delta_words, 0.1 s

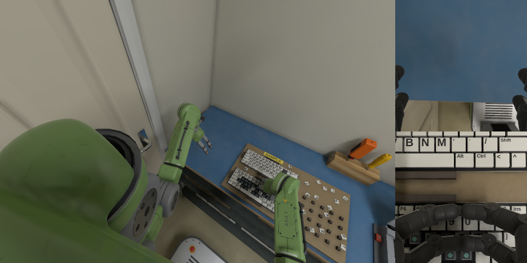R 357 763 281, 21 93 29, 82 0 -57, 1, tips 18 -9 130, 18 8 129, -18 7 127, -18 -6 127. L -4 651 487, 12 98 17, 81 0 -58, 126, tips 18 74 147, 18 -74 147, -18 -74 147, -18 74 147. Base. Camera 784, 0 75 66, 100 0 0

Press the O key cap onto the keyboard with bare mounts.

R down 7 near 2 tipaway 0 open 3t500499501i500502501m500505506r500493507 L right 0 B500500500
